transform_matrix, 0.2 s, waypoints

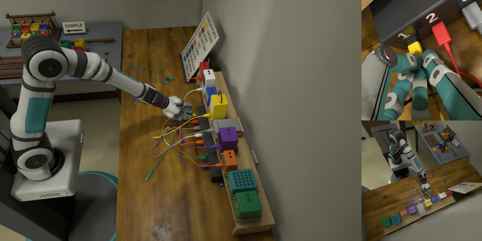R 646 223 27, 70 6 -71, -71 -6 -71, 0, tips 0 -13 143, 14 -4 153, 6 2 149, -4 1 149, -12 -5 153. Base. Camera 512 -505 906, 9 62 -78, 99 -13 1
matrix: 0.084 -0.707 0.703 0.646 -0.996 -0.056 0.064 0.223 -0.006 -0.705 -0.709 0.027; gripper: 0.000; thumb: 0.000 -0.013 0.143; index: 0.014 -0.004 0.153; middle: 0.006 0.002 0.149; ring: -0.004 0.001 0.149; little: -0.012 -0.005 0.153
base: 0.000 0.000 0.000

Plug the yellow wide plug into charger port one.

matrix: 0.084 -0.720 0.689 0.650 -0.996 -0.055 0.065 0.223 -0.009 -0.692 -0.722 0.029; gripper: 0.008; index: -0.013 0.004 0.139; middle: -0.006 -0.009 0.140; ring: 0.007 -0.010 0.141; little: 0.014 0.005 0.139
